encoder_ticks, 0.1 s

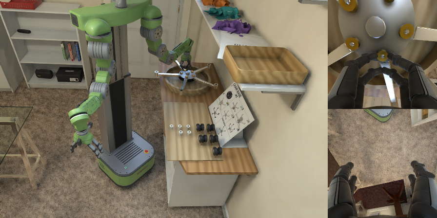R joints 52 -21 79 53 124 142 41, 325 -510 976, 0 0 -100, 86 52 0, 126, tips 18 -74 147, 18 74 147, -18 74 147, -18 -74 147. L joints 95 26 8 66 136 125 91, 38 704 874, 0 0 -100, -64 -77 0, 19, tips 19 17 146, 18 -17 146, -18 -5 141, -18 5 141. Torso joints 787. Base. Camera 1109 -855 1978, -48 59 -65, 73 68 7
2640,1804,2941,2651,3461,3668,2515,126,18,-74,147,18,74,147,-18,74,147,-18,-74,147,3129,2349,2140,2801,3600,3472,3086,19,19,17,146,18,-17,146,-18,-5,141,-18,5,141,787,0,0,2048

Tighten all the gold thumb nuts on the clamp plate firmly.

2641,1804,2940,2651,3462,3667,2515,126,18,-74,147,18,74,147,-18,74,147,-18,-74,147,3128,2352,2144,2793,3598,3473,3029,3,18,-12,131,18,23,122,-18,20,125,-18,-20,125,788,0,0,2048
